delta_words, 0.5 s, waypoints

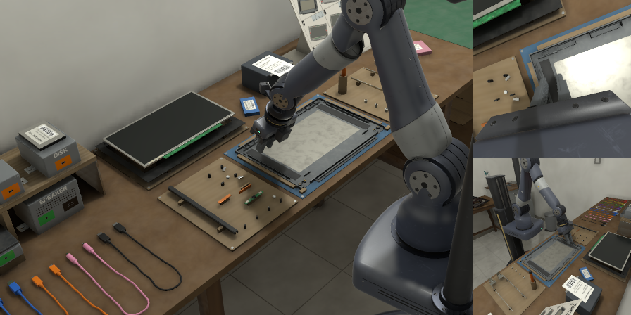R 4 970 1321, -27 91 32, 76 0 65, 20. Camera 1816, -4 60 80, 100 7 0

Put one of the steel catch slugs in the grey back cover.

R left 78 near 28 ccw 22
